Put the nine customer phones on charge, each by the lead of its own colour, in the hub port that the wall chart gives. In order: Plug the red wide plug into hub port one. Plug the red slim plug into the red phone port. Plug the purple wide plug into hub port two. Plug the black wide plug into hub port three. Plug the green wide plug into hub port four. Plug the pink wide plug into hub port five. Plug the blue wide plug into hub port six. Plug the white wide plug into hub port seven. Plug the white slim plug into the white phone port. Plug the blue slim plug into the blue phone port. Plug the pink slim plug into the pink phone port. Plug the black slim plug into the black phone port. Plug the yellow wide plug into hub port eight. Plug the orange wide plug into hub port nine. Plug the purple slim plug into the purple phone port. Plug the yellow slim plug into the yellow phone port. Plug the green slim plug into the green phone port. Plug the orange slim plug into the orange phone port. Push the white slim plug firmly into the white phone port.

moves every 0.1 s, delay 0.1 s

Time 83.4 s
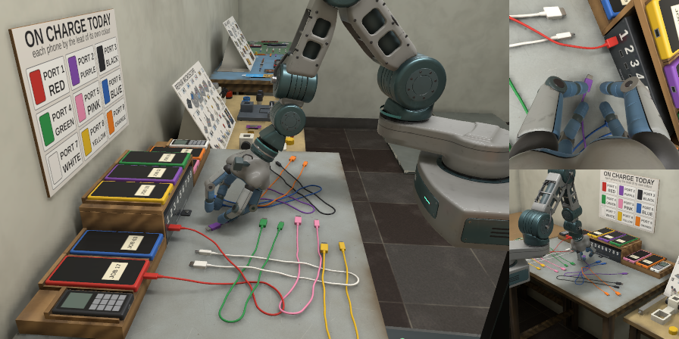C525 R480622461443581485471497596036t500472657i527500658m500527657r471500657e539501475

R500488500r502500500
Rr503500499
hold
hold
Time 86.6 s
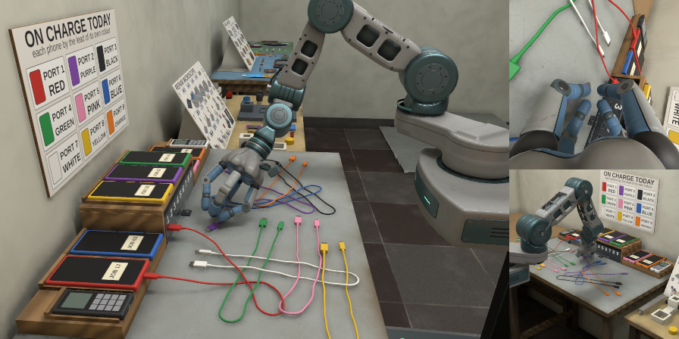C525 R476621458445563446417455532022t500479657i521500658m500520657r480500657e540517501

R500507499
R500507500
R500506500t500505500i495500500m500495500r504500500
R500504500
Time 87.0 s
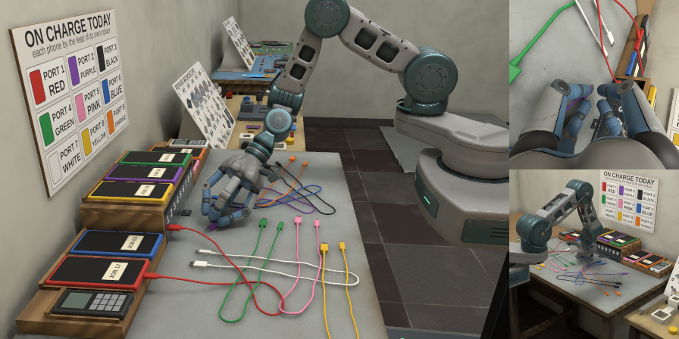C525 R476624457445563446417455532022t500479657i521500658m500520657r480500657e539519501

R500503500t500505500i494500500r504500500
Rt500501500i494500500m500495500r505500500
R500503500i494500500m500495500
Rt500500499i494500500m500495500r506500500
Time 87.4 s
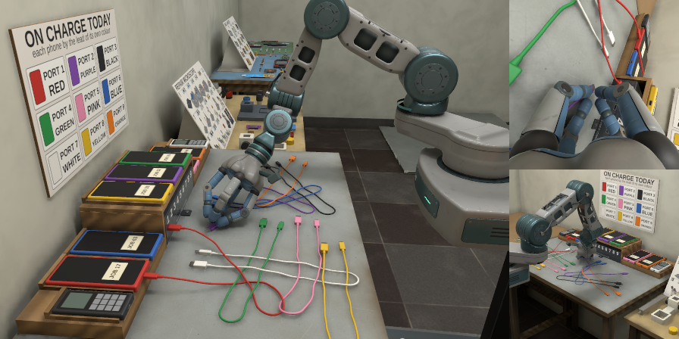C525 R476624457445563446417455532013t500482658i514500658m500515657r482500658e538520501

Ri494500499m500495500r507500499
Ri494500500m500495500r507500499
Rm500494500r508500499
R500501499t500501500i495500499m500494499r508500499
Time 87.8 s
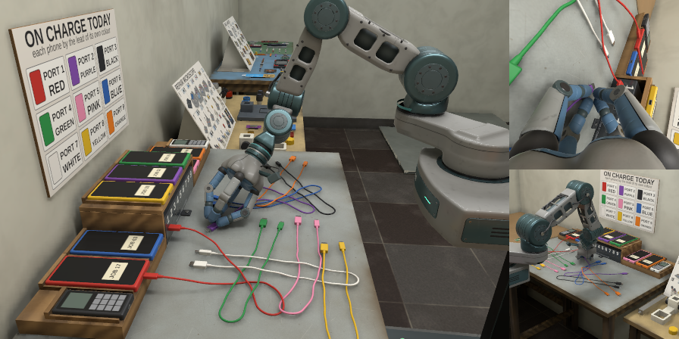C525 R476624458444563446417454532011t500481658i510500659m500512659r486500658e538520501

R500498499t500505498i490500494m500490495r508500496
R500493499t500515492i476500483m500476484r522500485
R500487500t500523486i465500473m500466473r533500474
R500482500t500518491i473500482m500473482r525500483
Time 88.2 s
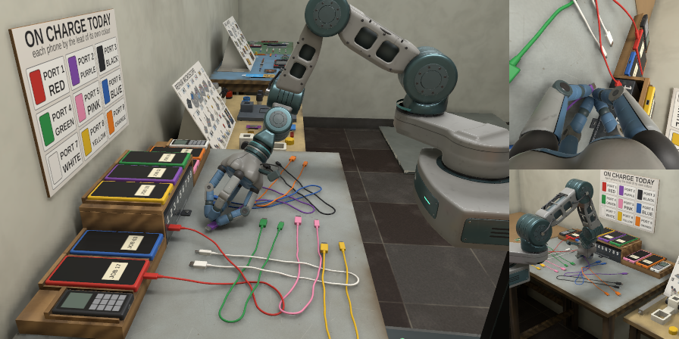C525 R476622457445563446417455532010t500480658i508500658m500510659r489500658e539518501

R500482500t500514493i481500488m500481488r516500490
R500489500
hold
R500500500
